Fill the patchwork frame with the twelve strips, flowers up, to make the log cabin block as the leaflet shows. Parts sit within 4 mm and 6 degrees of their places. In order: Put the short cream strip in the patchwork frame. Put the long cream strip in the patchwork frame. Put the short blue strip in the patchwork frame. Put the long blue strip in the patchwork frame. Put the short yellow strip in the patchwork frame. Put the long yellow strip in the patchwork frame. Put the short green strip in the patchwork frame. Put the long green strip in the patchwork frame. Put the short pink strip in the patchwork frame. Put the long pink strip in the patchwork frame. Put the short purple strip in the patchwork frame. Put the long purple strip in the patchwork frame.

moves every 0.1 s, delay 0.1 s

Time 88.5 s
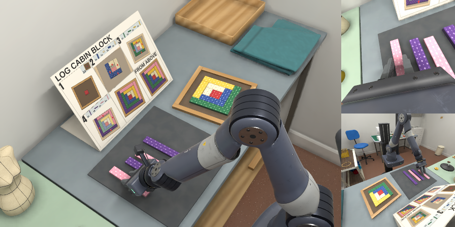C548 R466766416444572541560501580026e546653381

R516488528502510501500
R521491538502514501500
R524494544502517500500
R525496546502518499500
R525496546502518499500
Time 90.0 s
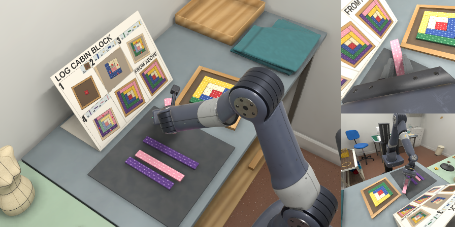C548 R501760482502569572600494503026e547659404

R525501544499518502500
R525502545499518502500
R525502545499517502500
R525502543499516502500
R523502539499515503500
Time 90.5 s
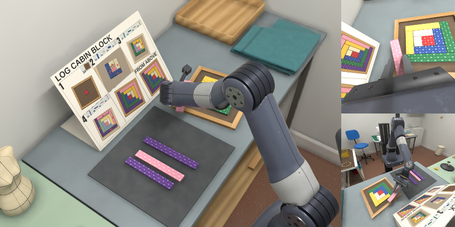C548 R514761506523571567596497471026e546668419

R519502532500512503500
R513503522500508502500
R508504513500505501500
R504503506
R501502501
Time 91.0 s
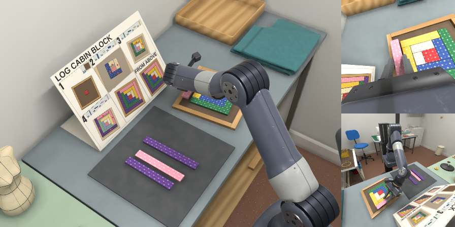C548 R521763519531573561589500455026e546674426

R500501499
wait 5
R501499499
hold
R501499499
hold
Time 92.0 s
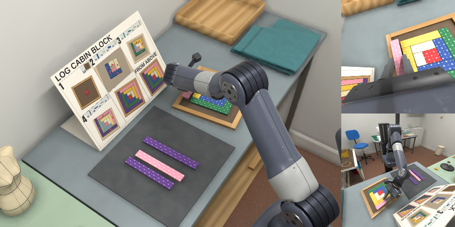C548 R522764520531573561589500455026e546675427

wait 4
R501501499500500503500
R501504498501501505500
R502504498502501506500
R501503499503500505500
R503502499502500503500
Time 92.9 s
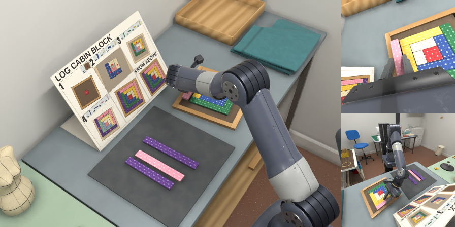C548 R522765519528573562589506454026e547674427

R504501499
R502500499499500497500
R500500500497500494500
R499501500497500494500
R499501500498500496500
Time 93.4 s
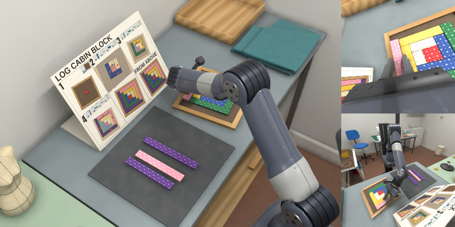C548 R522766519530573561589503454026e546675427

R500501499499500498500
R501500499499500499511
hold
hold
hold
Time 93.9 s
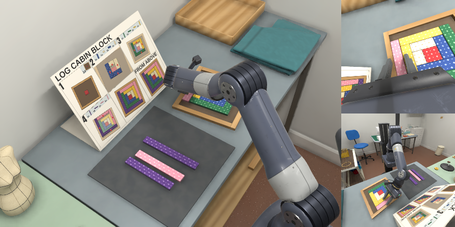C548 R522767519532573560589499454037e545676428

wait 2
R500493498501499501500
R498487494502497501500
R495487485501493500500
R491492475499489498497
R489494468499486497500
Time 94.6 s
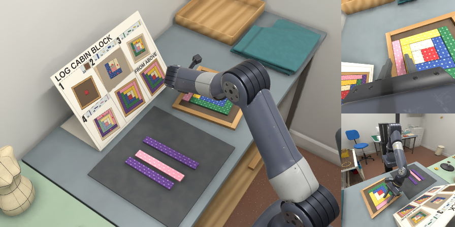C548 R520763515527573563592500461037e547670422

R487494464499484497500
R487495462499483498500
R486496462499482499500
R487496462499482499500
R487496462499482499500
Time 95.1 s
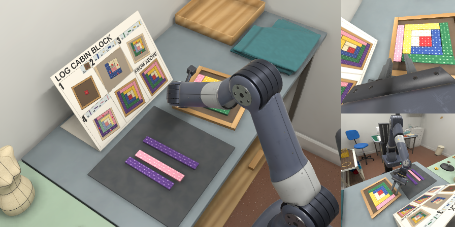C548 R513761495509573568600495491034e551659409

R486497462499483499500
R486497462498483499500
R487498463498482500500
R487499462499482500500
R487500462499482500500
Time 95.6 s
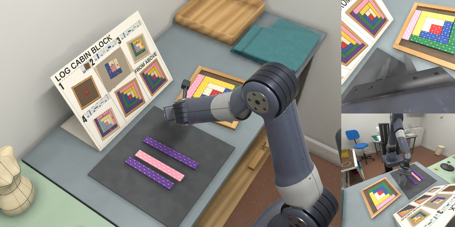C548 R506759477490574566598494521034e555653400

R486500463498482501500
R487500462498482501500
R487501461498482501500
R486502461498482501500
R487502463498483501500
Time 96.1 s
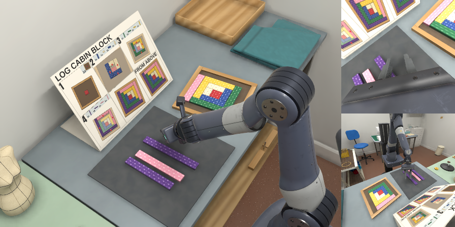C548 R498760454466576556583496555034e561648390

R487503462498483500500
R487504463498483501500
R488504467498484501500
R491504472498486500500
R493504480498491500500
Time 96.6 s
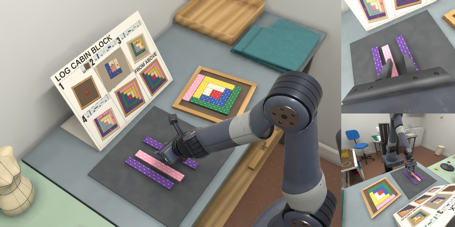C548 R490761435451577541563499578034e562647386

R496505488498495500500
R499505495
R500504499499499500500
hold
hold
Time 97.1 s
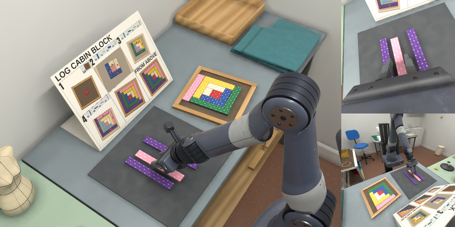C548 R489763430448578536557500582034e561648386

hold
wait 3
R501500501
hold
hold
R501500500
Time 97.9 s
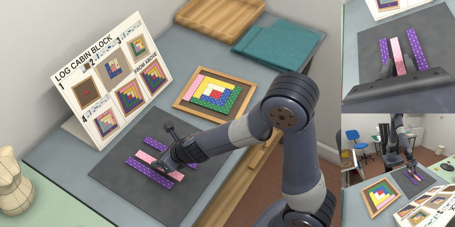C548 R489764430448578535557501582034e561648386

hold
hold
hold
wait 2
R500505500500500499500
R500511500499500498500
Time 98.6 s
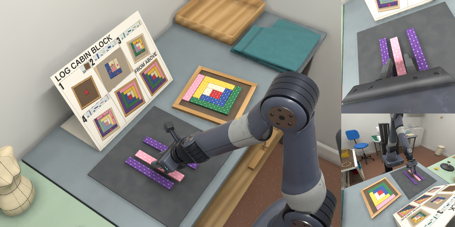C548 R489764430448578535557501582034e561648386

R500511500
R501507500499499499500
R501503500
R501501500500500500500
hold
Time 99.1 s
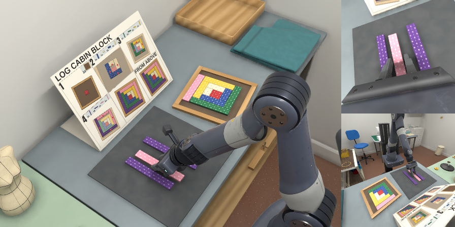C548 R489768430450580534556500583034e557649388

R500500500500500500466
hold
hold
R501499500
hold
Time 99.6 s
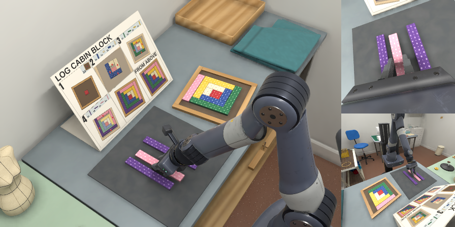C548 R489768430450580534556500583026e557649389

hold
hold
R501491501501500502500
R504483504501500504500
R512483517501501504500
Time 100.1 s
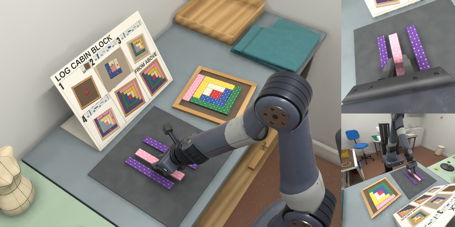C548 R489765431448578535557501582026e560648387

R519489531499502503500
R524494542499503503500
R527495547499504502500
R528495548499504502500
R528496547499503502500
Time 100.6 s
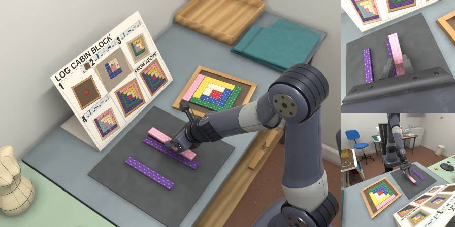C548 R501761452446576536561506579026e567648394

R529497547499502502500
R528497548499501501500
R528498547499500501500
R528498547
R528498546500499500500
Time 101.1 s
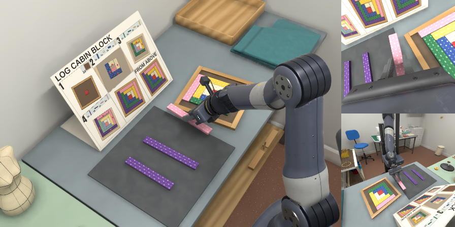C548 R516760477444576534561509579026e572651407

R528499547500498500500
R527500546501497500500
R527501547501496499500
R527501546501495498500
R527502546502495498500
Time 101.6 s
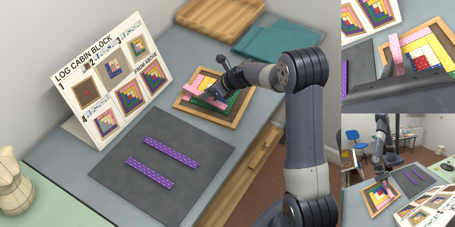C548 R530760500443576531557509582026e576657419

R527502546502495497500
R527503546502494496500
R524503541503494496500
R520503534503495497500
R514503523502497498500
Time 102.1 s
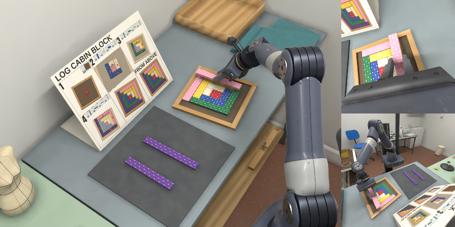C548 R543762524444578527547503588026e582669435

R508504513501498498500
R503503505
R501503501
hold
hold
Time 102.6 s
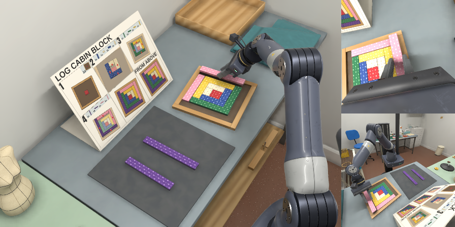C548 R546764529445579527545501589026e583674441

hold
hold
hold
hold
hold
R500499498
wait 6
R500502499502500499500
R501504500504499497500
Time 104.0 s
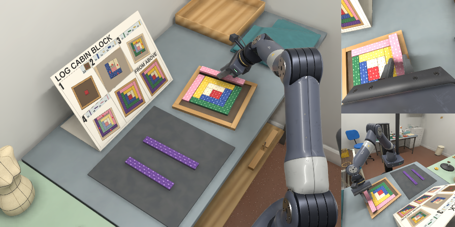C548 R546765529446579528545500589026e583674440

R501504499505499497500
R500503498505500497500
R499502497
R498501497
R499500499497500502500
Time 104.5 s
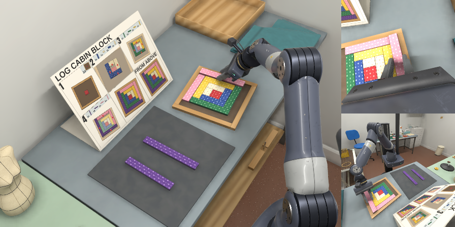C548 R546767528449580532544492589026e582673439

R500500500495500503500
R502501500494500503500
R501501500495500503500
hold
R499500500
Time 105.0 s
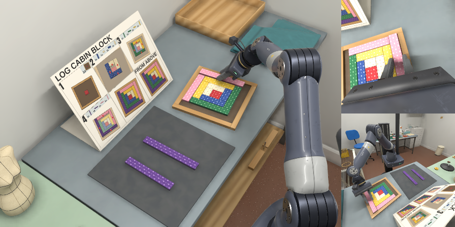C548 R546767529445580526545502589026e583676442

hold
R499499500500500500511
hold
R500499499
hold
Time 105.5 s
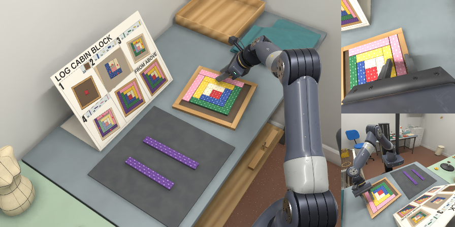C548 R546767529445580526545502589037e583676442

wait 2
R496492492501501500500
R491486483501503501500
R482486469499505502500
R475491459497507503500
R471493452498507503500
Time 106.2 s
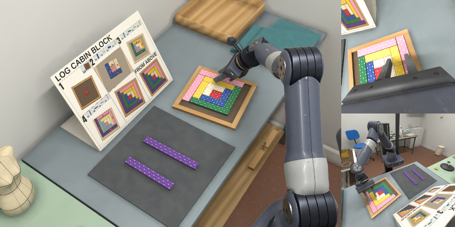C548 R540763520445579528550503587037e580666432

R471495452498507502500
R471495452498506502500
R471496452499505501500
R471496452499505501500
R471497452499504501500
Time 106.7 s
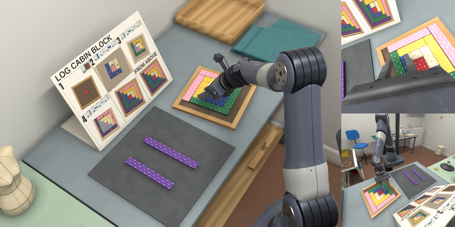C548 R526761497446578533559507581037e574656418

R472498452500503501500
R471498452
R471498452501501500500
R471499452
R470500452501500500500
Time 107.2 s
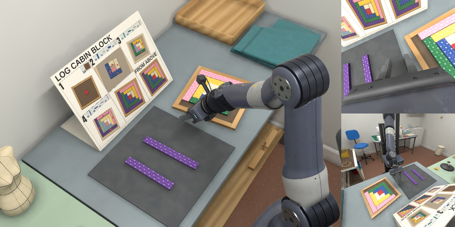C548 R510759471447577536563507577037e569650402

R470501452502499500500
R471501452502498500500
R471501451502497501500
R471502452502497501500
R471503452502497500500
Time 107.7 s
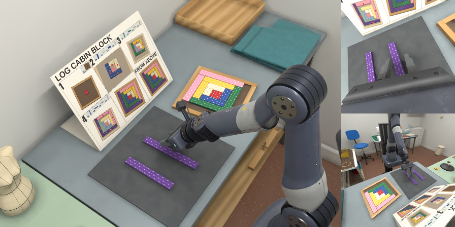C548 R493760442447576538561503579037e563647389

R474503457502497500500
R479502465502498501500
R484503475501498500500
R491504485
R496504494
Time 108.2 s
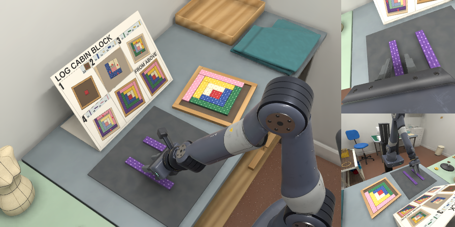C548 R481762424446575539558500581037e557649383

R499503499
hold
hold
hold
hold
hold
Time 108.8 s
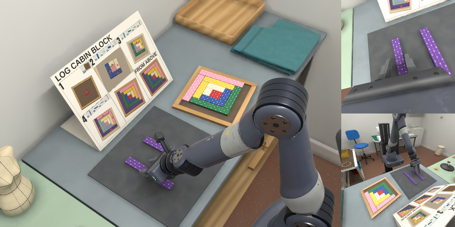C548 R480764423446575539558500581037e556649384

hold
hold
R501500501
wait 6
R501505501
R501510501
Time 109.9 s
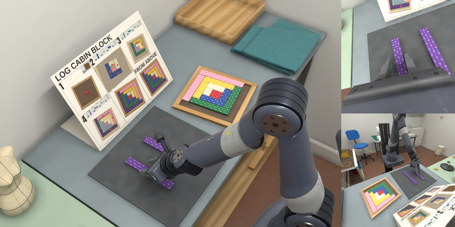C548 R481765423446575539558500581037e555649384

R500510501
R500507500
R500504500
hold
hold
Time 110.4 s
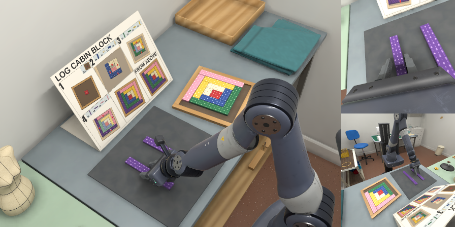C548 R480768423446575539558500581037e552651385

R501499500500500500463
hold
hold
hold
hold
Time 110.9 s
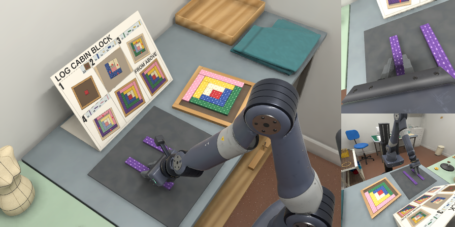C548 R480768423446575539558500581026e552651385

hold
R501492500501500502500
R503485502501501503500
R513484512501505503500
R524488523501510502500
R533492531501515501500
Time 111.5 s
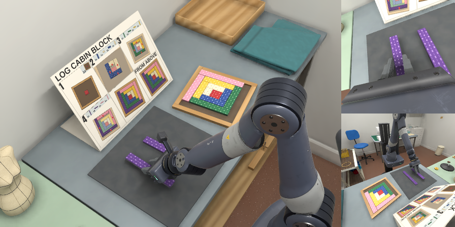C548 R483764425445573541561501580026e556649384

R537495535501517500500
R539496537501518500500
R538496536502518500500
R539497536502518499500
R538498535501519499500
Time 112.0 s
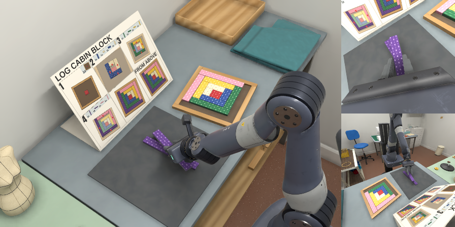C548 R503760445460571559583500556026e564647387

R537498535500519499500
R536499534500518499500
R536500533500518499500
R536499533501518499500
R535499533500518499500
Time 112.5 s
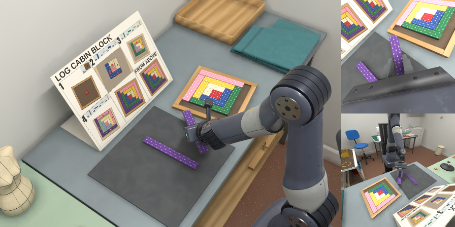C548 R523760463483571568597499525026e566647392

R536500533500518500500
R535501532500518500500
R535501533500518500500
R535501533499518500500
R536501532499518500500
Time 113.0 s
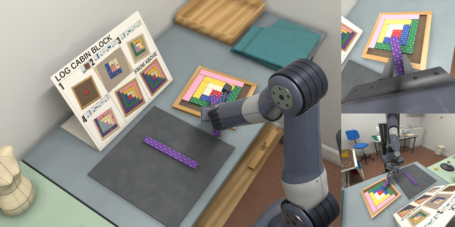C548 R542760481507572570600499492026e567650401

R536502532499518500500
R535503532499517501500
R532503529499515501500
R527502524499513501500
R519503517500510501500
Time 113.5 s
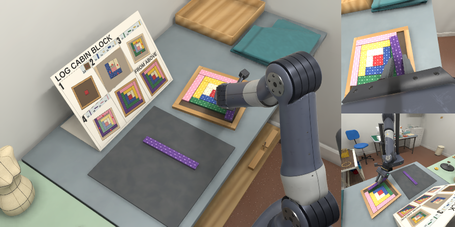C548 R558762496525573563593499464026e568653410

R511504510500506500500
R505504504
R502503501
hold
hold
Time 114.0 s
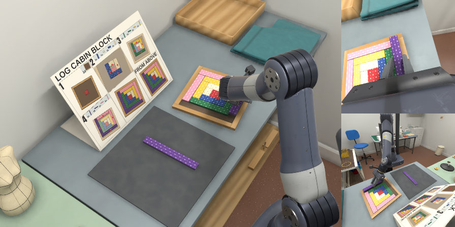C548 R564764501531574560589500455026e568656416

R500500499
hold
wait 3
R500502500498500498500
R499504499496500496500
R499504499496500494500
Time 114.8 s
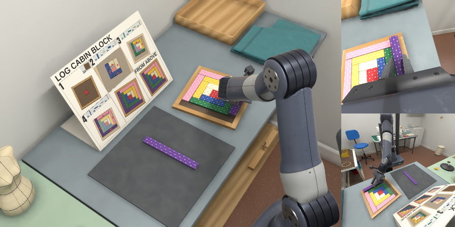C548 R564765501533575558589496455026e567657417

R499503499498500495500
R498502501499500497500
R498501501500500500500
R499500500501500503500
R501500499503500506500
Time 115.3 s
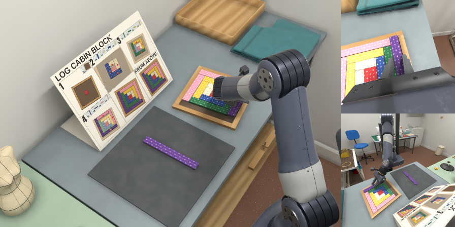C548 R563766502536574556589491455026e565659418

R502501499503500506500
R501502499502500504500
R501502500501500502500
R501500501
R501499501
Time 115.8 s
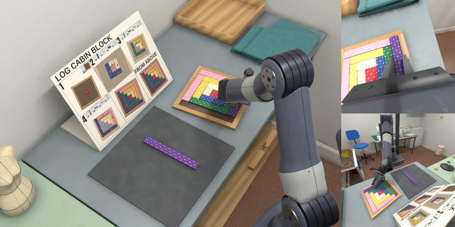C548 R563767501531575559589499455026e567658418

R501499500500500500511
hold
hold
R500500500
hold
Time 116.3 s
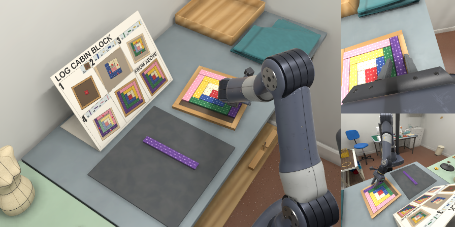C548 R563767502531575559589499455037e567658418

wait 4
R500499499
hold
hold
R501500499
hold
R500498499
R499493498501499501500
R496489496502497501500
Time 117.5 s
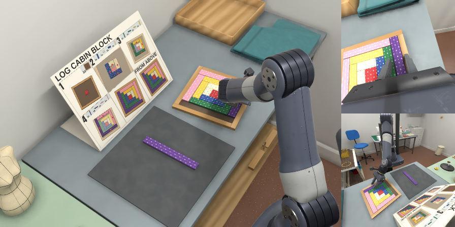C548 R563767501531575559589499455037e567658417

R490489490501493501500
R482493484500489500500
R476494480500485499500
R474495477499483499500
R472494475499482500500
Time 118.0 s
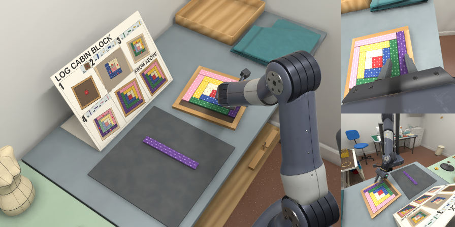C548 R554762494518574565596500473037e568652408

R472495475499482500500
R472496475500482500500
R472497475500482500500
R472497475499482500500
R472498475499482500500
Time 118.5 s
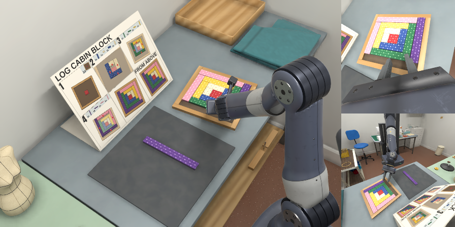C548 R539760480496575566600499506037e570648398

R472499475499482500500
R472499475499482500500
R472499475499482500500
R472499475500482500500
R472501474500482500500
